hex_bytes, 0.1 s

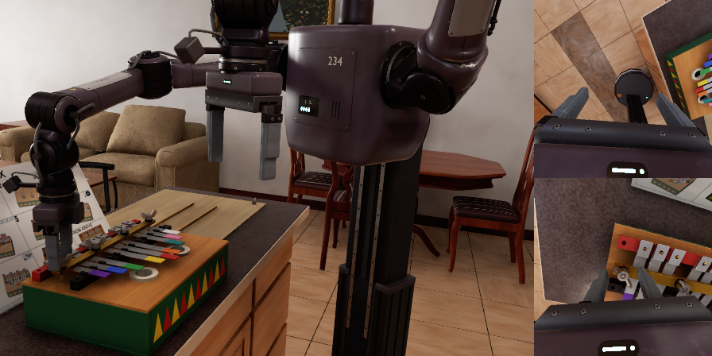R -382 398 889, 0 100 0, -1 0 100, 48. L -30 138 655, 0 100 0, -63 0 78, 110. Base. Camera 548, 1 24 97, 100 -5 0

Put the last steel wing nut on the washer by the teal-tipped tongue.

7EA8297738028197E39138047FF802800800800000800800800
